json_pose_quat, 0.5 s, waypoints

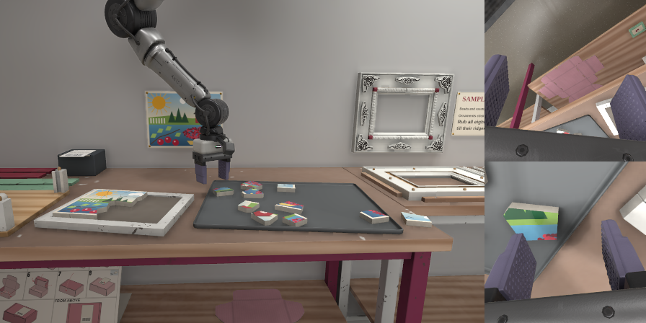R -17 -363 60, 0 0 -100, 100 -10 0, 61. L 525 -64 276, 0 0 -100, 0 -100 0, 94. Base. Camera 530 309 292, -68 -70 -21, -71 70 1
{"right": {"position": [-0.017, -0.363, 0.060], "rotation": [0.002, 0.741, 0.671, -0.001], "gripper": 0.061}, "left": {"position": [0.525, -0.064, 0.276], "rotation": [0.000, -1.000, 0.000, 0.000], "gripper": 0.094}, "base": [0.000, 0.000, 0.000]}

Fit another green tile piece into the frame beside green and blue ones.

{"right": {"position": [-0.045, -0.353, 0.042], "rotation": [-0.002, 0.682, 0.731, 0.001]}}
